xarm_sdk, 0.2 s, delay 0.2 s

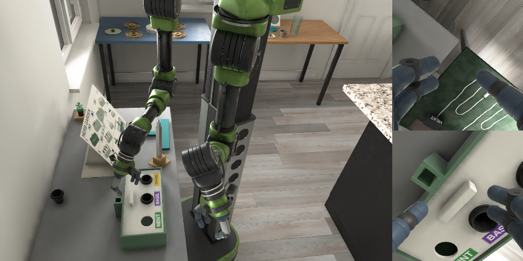R 380 38 943, -2 1 -100, -93 -37 2, 61, tips 0 -40 145, 12 38 147, -12 38 147. L 281 465 1155, -1 -1 -100, -18 98 0, 38, tips 0 29 145, 12 -27 146, -12 -27 146. Base. Camera 613 828 1916, -44 -63 -64, -85 53 6
right.set_servo_cartesian([379.5, 37.6, 942.7, 179.1, 0.9, -68.5])
right.set_gripper_position(411)
right.move_thumb(0.0, -39.6, 145.3)
right.move_index(11.5, 38.5, 146.7)
right.move_middle(-11.5, 38.4, 147.1)
left.set_servo_cartesian([281.1, 465.4, 1154.7, -179.7, -0.4, -169.9])
left.set_gripper_position(259)
left.move_thumb(0.0, 28.6, 144.9)
left.move_index(11.5, -26.8, 146.1)
left.move_middle(-11.5, -27.0, 146.2)
base.move(0.0, 0.0, 0.0)

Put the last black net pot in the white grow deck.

right.set_servo_cartesian([492.0, -48.4, 930.1, 179.7, 0.2, -81.5])
right.move_thumb(0.0, -39.5, 145.1)
right.move_index(11.5, 38.8, 146.8)
right.move_middle(-11.5, 38.8, 147.1)
left.set_servo_cartesian([281.7, 465.3, 1154.6, -179.7, -0.4, -169.9])
left.move_thumb(0.0, 28.8, 144.9)
left.move_index(11.5, -26.5, 146.0)
left.move_middle(-11.5, -27.1, 146.2)
base.move(-0.1, -0.1, 0.0)
